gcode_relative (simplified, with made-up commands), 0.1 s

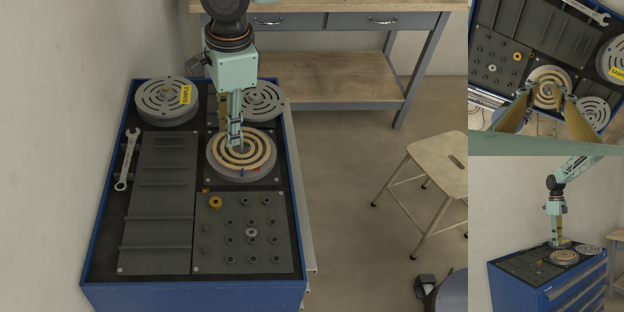R 991 -191 120, 0 -1 -100, 27 -96 1, 39. Camera 991 469 763, -1 -67 -74, -100 1 0

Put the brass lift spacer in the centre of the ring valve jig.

G91 G1 X5.8 Y21.6 Z-0.6
